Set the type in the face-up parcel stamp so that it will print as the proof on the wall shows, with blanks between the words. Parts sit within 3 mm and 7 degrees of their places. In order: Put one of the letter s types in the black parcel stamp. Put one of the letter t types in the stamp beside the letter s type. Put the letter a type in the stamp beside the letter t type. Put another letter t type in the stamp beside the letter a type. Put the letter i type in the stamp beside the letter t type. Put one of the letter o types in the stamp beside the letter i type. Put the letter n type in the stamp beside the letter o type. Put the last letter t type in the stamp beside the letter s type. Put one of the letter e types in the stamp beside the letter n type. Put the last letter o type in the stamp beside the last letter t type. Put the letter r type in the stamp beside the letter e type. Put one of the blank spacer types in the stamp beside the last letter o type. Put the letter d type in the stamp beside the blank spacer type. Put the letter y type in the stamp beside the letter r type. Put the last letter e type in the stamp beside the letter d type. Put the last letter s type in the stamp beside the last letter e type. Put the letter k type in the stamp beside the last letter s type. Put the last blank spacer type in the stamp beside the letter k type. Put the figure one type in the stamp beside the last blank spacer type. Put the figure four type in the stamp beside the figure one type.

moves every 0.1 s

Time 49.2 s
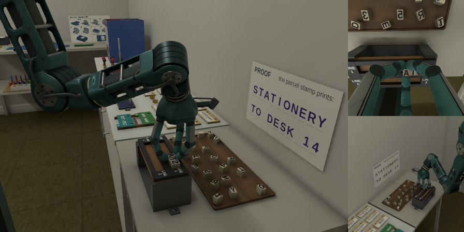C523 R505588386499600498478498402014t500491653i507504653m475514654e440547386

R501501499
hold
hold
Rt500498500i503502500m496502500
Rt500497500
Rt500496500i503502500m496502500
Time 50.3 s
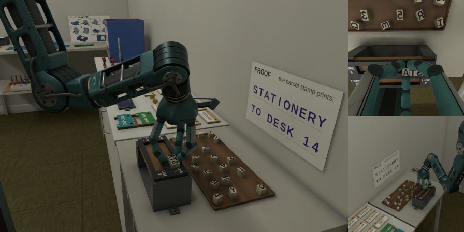C523 R505588386499600498478498402022t500489653i509505653m469518654e440547386

hold
Rm504498501
Rm505497500
Rm506497499
hold
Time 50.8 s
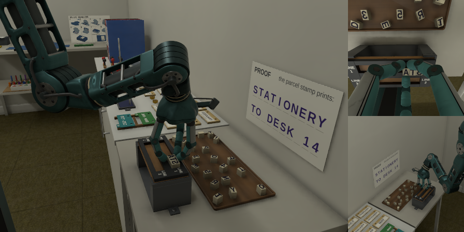C523 R505588386498600498478498402018t500490653i509505653m473516655e440547386

Rm502499499
R500497501m500500498
R501488502m497501498
R504480506500502501500m495503499
R510478516500504502500m497502501
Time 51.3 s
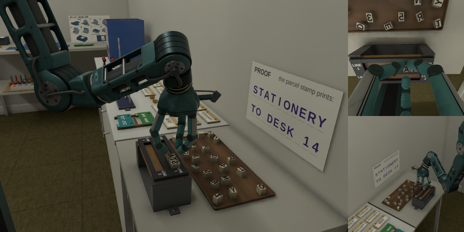C523 R506582388498600498477498403020t500490653i509505653m471517653e442547386

R516484529500507504500m498501501
R523494541500510505500m499500500
R527505550500512505500m500500499
R527515554500512503500
R525521555500513501500
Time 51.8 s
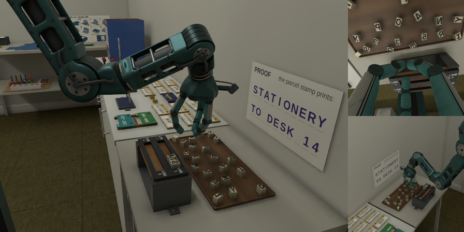C523 R518583411490599499459495409020t500490653i509505653m470517653e452543392

R523522555499513499500
R523521555499513498500
R522520556499514497500
R521519555499514496500
R520519555500513495500
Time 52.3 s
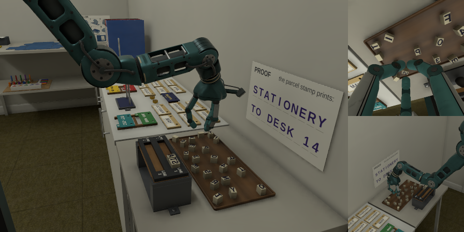C523 R529594440492600498439494421020t500490653i509505653m470517653e459539405

R517517552500512494500
R514515545501510493500
R510513534501508494500
R506511519501505496500
R503508508
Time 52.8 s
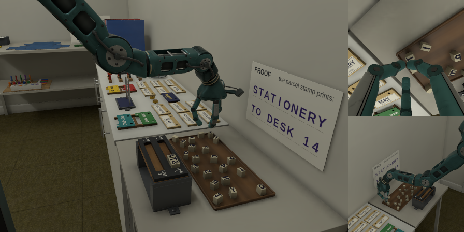C523 R534600458500600500428499431020t500490653i509505653m470517653e464533416

R501505502500501499500
hold
hold
Ri507504500m504497500
Rm507496502
Ri507504499m507496502
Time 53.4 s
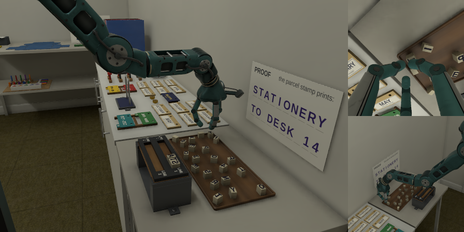C523 R535601458501600500427500431021t500490653i514508653m473515653e464533416

Ri507504499m507496502
Ri508504499m508495500
Ri509505500m510494499
Ri510506501m511494498
Ri508505501m508495498
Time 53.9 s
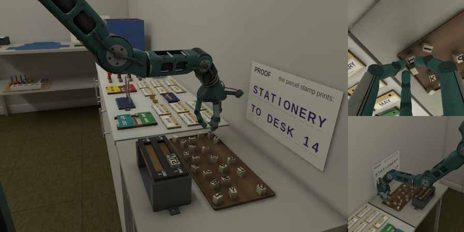C523 R535601458501600500427500431020t500490653i524514652m484509654e464533416

hold
hold
R500506501
R499512501500501500500
R499514501
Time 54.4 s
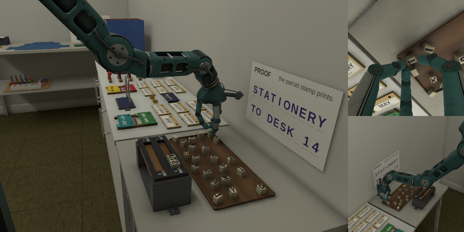C523 R535604458500600500427500431020t500490653i530517653m491505653e464532417

R500512500
R500508500
hold
hold
hold
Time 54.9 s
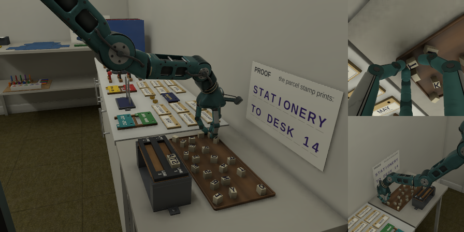C523 R534607458501600500427500432020t500490653i530517653m491505653e465532417

Rt500502500i496498501m502499500
hold
Ri496498500
Ri495497499
Ri494497499
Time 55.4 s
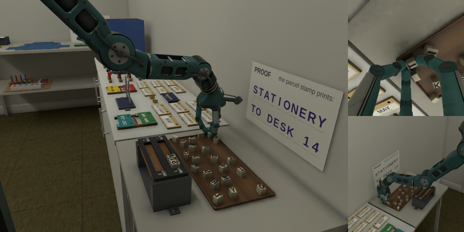C523 R534607458501600500427500432016t500491653i526515653m492505653e465532417

Ri494497499m501499499
Rt500502499i494496498m502499498
Ri493496498m503498498
Rm504498498
Rt500503498m505497498
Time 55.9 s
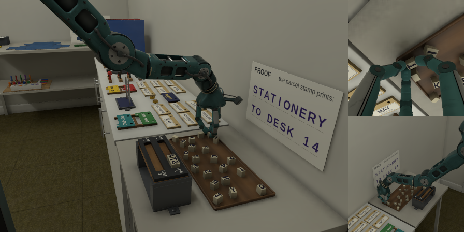C523 R534607458501600500427500432014t500491653i525514653m492504652e465532417

hold
hold
R500494500500499500500
R500488499500496501500
R497480495497485502500
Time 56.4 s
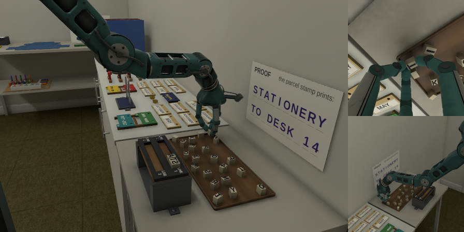C523 R534604458500600499430499429014t500492652i525514653m493504653e465532417

R494475490495472502500
R492476484493460502500
R491481480492451502500
R492487477493446501500
R492493475493445499500
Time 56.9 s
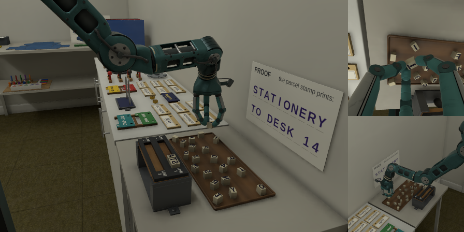C523 R531595450503599488492488401014t500492652i525514653m493504653e467532413

R494498473494446495500
R495501472494446492500
R498504471494447489500
R501505472492448486500
R503505473490448485500
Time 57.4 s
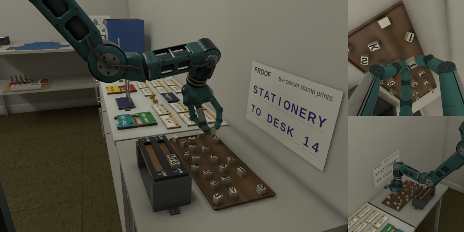C523 R530595434535594494577468445014t500492652i525514653m493504653e462536407

R504503474488449485500
R504500474485449486500
R503498474482449488500
R501493474479450491500
R498489473478450494500
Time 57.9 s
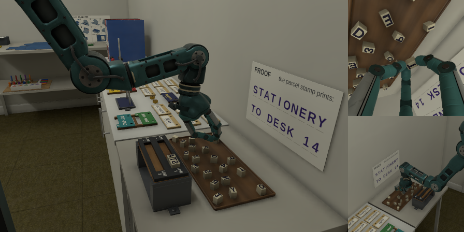C523 R532593420553585509578448535014t500492652i525514653m493504653e453542403

R493484473477450498500
R488480473476450502500
R482477472476450507500
R477476472477451510500
R470477472478450511500
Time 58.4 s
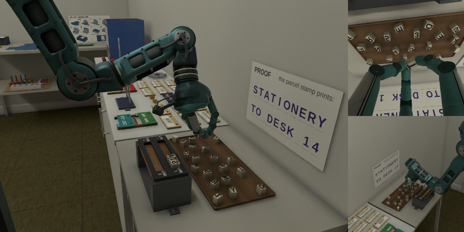C523 R523583406533593514518480596014t500492652i525514653m493504653e447545400

R465479472480450510500
R462485472481449507500
R462492474483449504500
R467503478486455500500
R476511484490463496500
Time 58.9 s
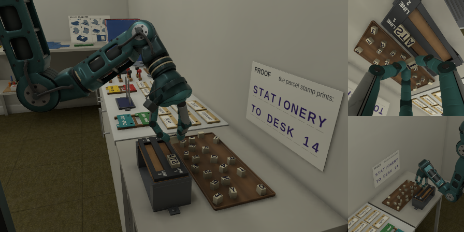C523 R504579392518598505439507579014t500492652i525514653m493504653e427550394

R486515491494476496500
R494514496497488498500
R499509499499496499500
R500504500
hold
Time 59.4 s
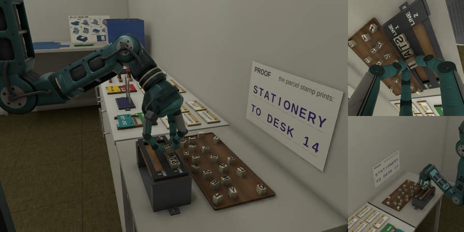C523 R502584391520598504426512567014t500492652i525514653m493504653e415550392

hold
R500503500502500501500
R501506500503500502500
R501506499503500501500
R500504499
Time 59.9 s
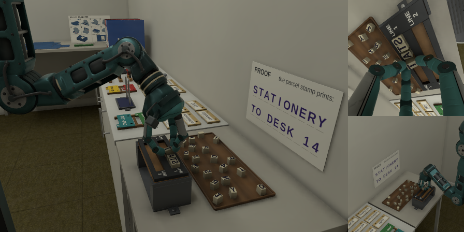C523 R502586391519598507426509567014t500492652i525514653m493504653e416550392

R499502499500500502500
R499501499498500505500
R503502500496501512500
R506504501494500518500
R506504500496500514500
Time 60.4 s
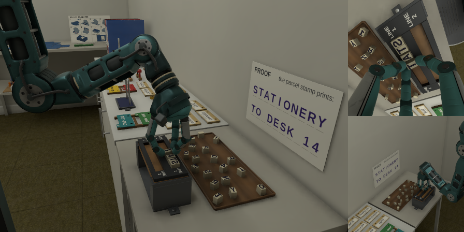C523 R503587390501600501426500567014t500492652i525514654m493504653e425550393

R504503498
R501502496
R500502496
hold
hold
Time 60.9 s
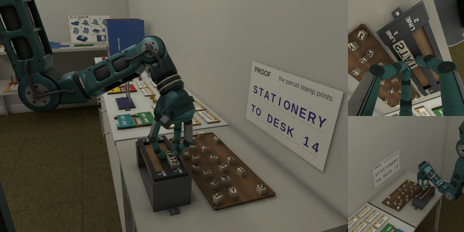C523 R503588389499600501426498567014t500492652i525514653m493504653e428550393

hold
Rt500496501i504502500m497502500
Rt500494502i503502499
Rt500494502m497502500
Rt500497501i504502500
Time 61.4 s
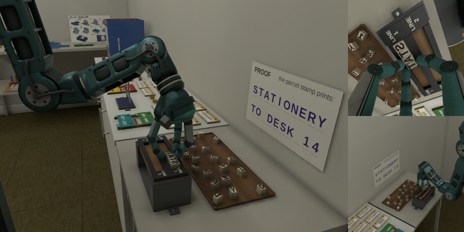C523 R503588389499600501426498567021t500488653i528516653m490506653e428550393

Rt500499501m501500500
Rt500501500i502501501
Rt500503500
Rt500504499
Rt500504499
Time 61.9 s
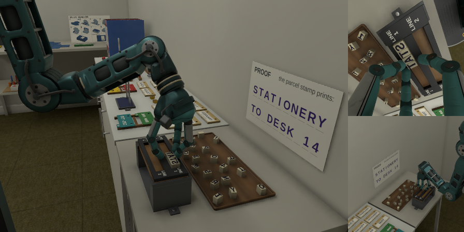C523 R503588389499600501426499567020t500491653i530517653m490506653e428550393

Ri499500501
Rt500501499
Rt500498499
Rt500496499
Rt500495500i499500500
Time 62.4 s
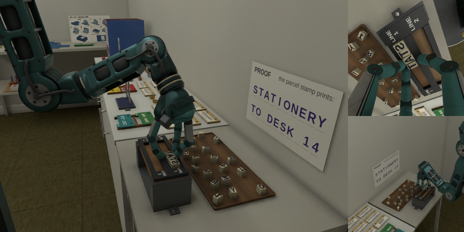C523 R503588389499600501426498567021t500489651i529517654m491505653e428550393

R501499500t500499501i500500499
R502491501500499500500t500501501
R504481504500498500500t500502500
R511476514499494501500
R521479525499490502500t500501500
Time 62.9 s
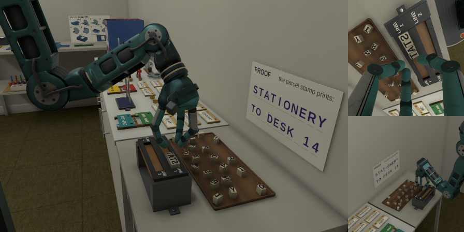C523 R506581393498600500422498563020t500489652i529517653m491505653e432549394

R531493537499486503500i501500500
R537508546499483503500
R537520552500481502500
R534526553501481500500
R532527553502481499500
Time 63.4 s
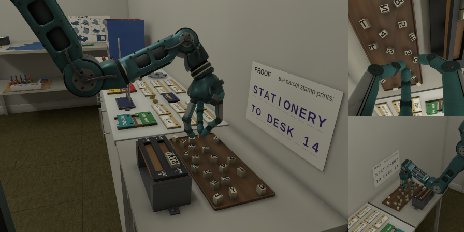C523 R524588417494600498407495536021t500490652i530517653m491505653e449544403

R532524554502481499500
R531522555502481498500
R529522554502482496500
R524519547502484496500
R518515538502487496500
